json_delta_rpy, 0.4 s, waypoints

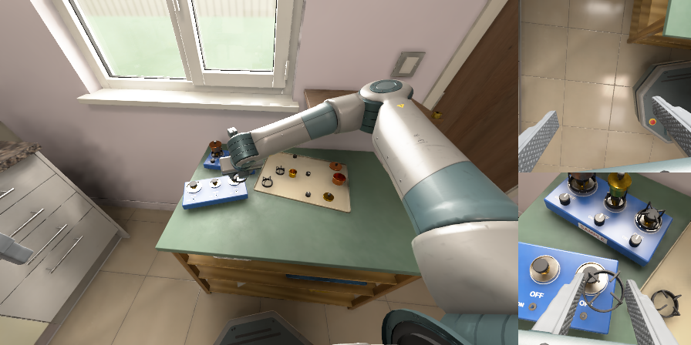R 633 -18 881, 55 6 -83, 10 -99 0, 56. L 331 467 1025, 0 0 -100, 0 -100 0, 128. Base. Head -10 43. Camera 136 -12 1354, 71 -12 -69, -17 -99 0

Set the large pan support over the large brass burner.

{"right": {"position": {"x": 10.7, "y": 148.6, "z": 4.1}, "rotation": {"roll": 0.1, "pitch": -0.2, "yaw": -7.3}, "grip": 0.36}, "left": {"position": {"x": -0.1, "y": 0.0, "z": -0.2}, "rotation": {"roll": 0.0, "pitch": -0.1, "yaw": 0.0}}, "base": {"forward": -0.1, "left": 0.1, "turn_left": 0.0}}
